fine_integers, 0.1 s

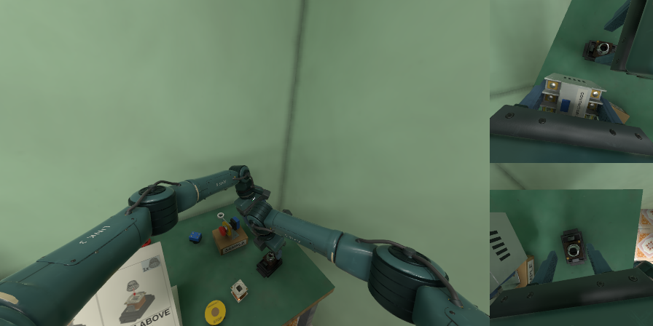R 544 35 889, 25 -17 -95, -56 -83 0, 56. L 635 97 930, 5 -35 -94, -81 53 -24, 80. Base. Camera 118 22 1447, 86 21 -47, 24 -97 0
54361,3458,88862,28831,-8904,4534,5600,63472,9701,93031,13688,-26498,5131,7991,0,0,0

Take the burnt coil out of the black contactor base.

54142,3506,87561,28838,-8894,4535,5600,63467,9710,93100,13689,-26502,5134,7001,-1,1,0
